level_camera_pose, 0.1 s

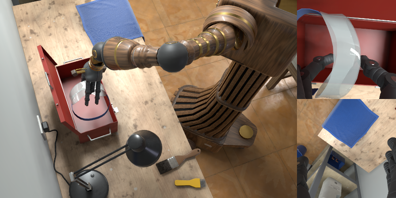R -46 1016 1270, 0 100 0, -41 0 -91, 126, tips 0 -75 145, 23 74 147, 0 74 147, -23 74 147. L -146 1324 724, -32 94 -13, -38 0 93, 36, tips 0 28 145, 23 -87 142, 0 -26 147, -23 -87 142. Camera 2409, 8 89 45, 100 -9 0
R489754567500600500459500409126t500500500i500500500m500500500r500500500 L463831431468594487462500593036t500500500i500500500m500500500r500500500

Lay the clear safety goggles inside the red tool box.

L463835431468594487462500592021t500492497m500515495
